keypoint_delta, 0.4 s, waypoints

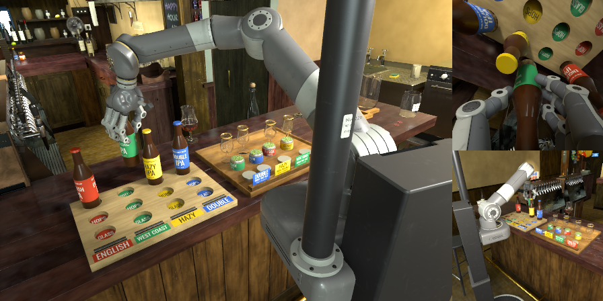R -360 396 933, -24 96 14, -50 0 -87, 51, tips 0 -38 175, 30 22 178, 0 36 178, -30 21 178. Base. Camera 622, -2 46 89, 100 4 0

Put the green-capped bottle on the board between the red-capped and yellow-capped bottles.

R484544435484500485508500505t500527492i500485495m500484497r500487496 B500500500
